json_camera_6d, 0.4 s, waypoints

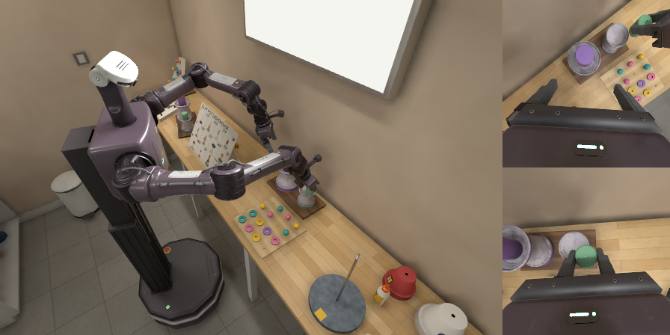R 264 83 1155, 43 44 79, 57 54 -62, 39. L 102 -105 1218, 38 71 59, -14 68 -72, 110. Base. Camera 1034, -4 -73 -68
{"right": {"position": [0.264, 0.083, 1.155], "rotation": [0.697, -0.716, 0.015, 0.571, 0.543, -0.615], "gripper": 0.039}, "left": {"position": [0.102, -0.105, 1.218], "rotation": [0.916, -0.190, -0.353, -0.139, 0.676, -0.724], "gripper": 0.110}, "base": [0.000, 0.000, 0.000]}

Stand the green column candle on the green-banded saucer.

{"right": {"position": [0.264, 0.052, 1.187], "rotation": [0.640, -0.766, 0.068, 0.655, 0.496, -0.570], "gripper": 0.033}, "left": {"position": [0.102, -0.106, 1.218], "rotation": [0.916, -0.190, -0.353, -0.138, 0.676, -0.724], "gripper": 0.110}, "base": [0.000, 0.000, 0.000]}
